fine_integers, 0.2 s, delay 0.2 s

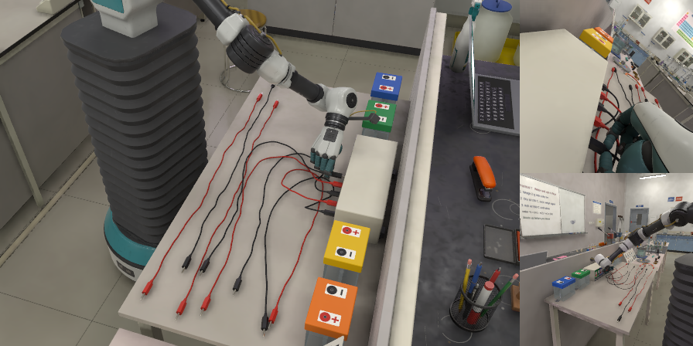R -14 -728 40, -25 -8 -97, -94 -22 26, 0, tips 17 36 106, 19 54 108, 6 44 67, -10 42 60, -21 41 54. Base. Camera -987 -1188 1019, 60 43 -67, 59 -81 0
-1420,-72779,4042,22853,-18107,-2138,0,1684,3588,10617,1915,5380,10809,635,4373,6749,-1000,4166,5979,-2120,4054,5416,0,0,0

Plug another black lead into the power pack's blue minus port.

-1188,-73453,4159,22852,-18107,-2122,0,1884,4937,9922,2116,4174,10007,636,4489,6499,-994,4273,5718,-2153,4155,5189,9,-1,2
